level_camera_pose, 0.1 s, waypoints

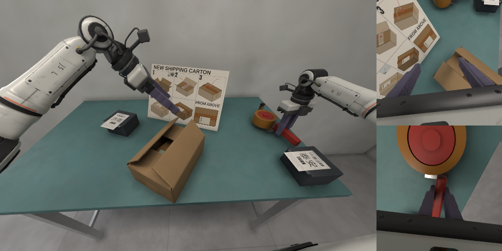R 458 428 445, 2 100 -6, 98 -1 20, 22. L -66 240 408, 56 80 22, 39 -1 -92, 100. Base. Camera 1282, 0 65 76, 100 0 0
R615607361502600494598499520022 L483560352556580522539499408100 B500500500

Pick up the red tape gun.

R611596361500600496598501521000 L483560352556580523539499408100
